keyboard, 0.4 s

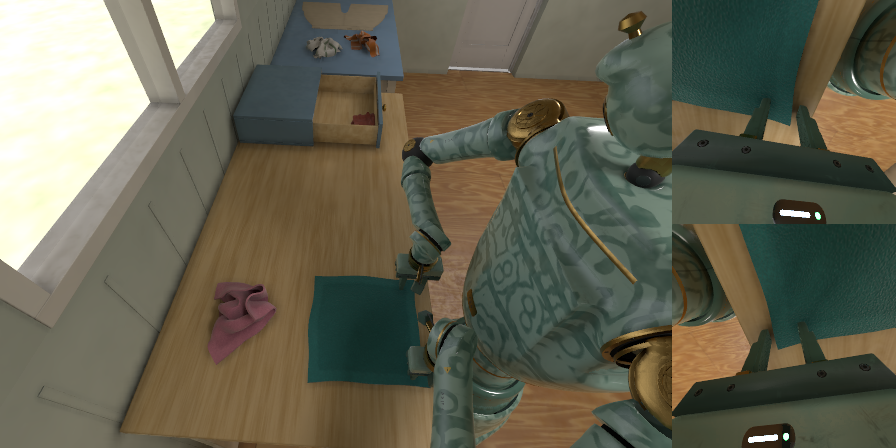R 221 798 436, -2 100 -1, -100 -2 6, 38. L 218 798 204, -2 100 0, 100 2 -4, 38. Base. Camera 813, 1 77 63, 100 -2 0

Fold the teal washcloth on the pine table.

R> a5 r1 x14 L> a6 w1 x17
